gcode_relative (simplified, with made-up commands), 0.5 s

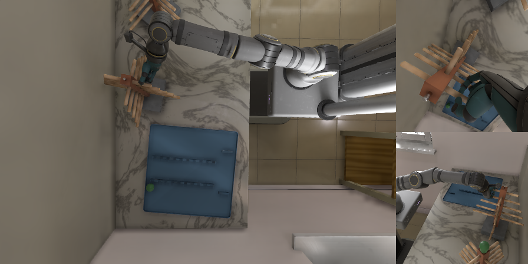R 683 100 323, 45 86 -24, -14 -20 -97, 3, tips 16 27 91, 18 48 92, 5 38 53. Base. Camera 516 226 1106, -3 3 -100, -100 -1 3

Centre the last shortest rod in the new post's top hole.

G91 G1 X0.5 Y-0.5 Z-0.8 A0.0 B0.0 C0.0 S12.7
M100 (thumb) -1.1 -6.1 -0.3
M100 (index) -1.9 7.7 0.2
M100 (middle) 0.0 0.0 5.1
